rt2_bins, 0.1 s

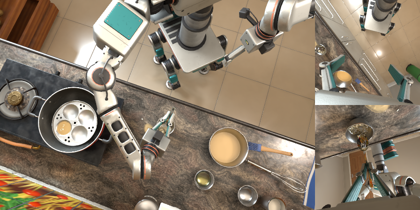R 486 -400 136, -51 69 -51, -81 -59 0, 8. L 414 -65 290, 0 0 -100, 0 100 0, 144. Camera 588 -495 1068, -18 7 -98, 43 90 -1

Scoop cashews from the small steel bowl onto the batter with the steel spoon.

0 128 128 128 128 128 128 244 128 128 128 128 128 128 0
